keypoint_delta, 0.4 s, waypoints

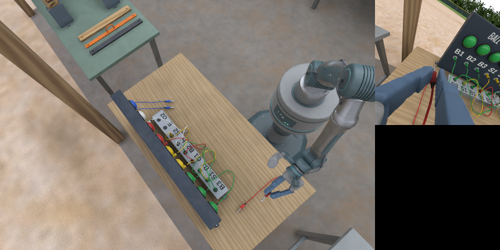R 258 1156 102, -70 49 -52, -66 -17 73, 11. Base. Camera 1382, -9 93 36, 100 9 0

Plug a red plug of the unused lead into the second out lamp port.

R496372514502502502516508485 B500500500
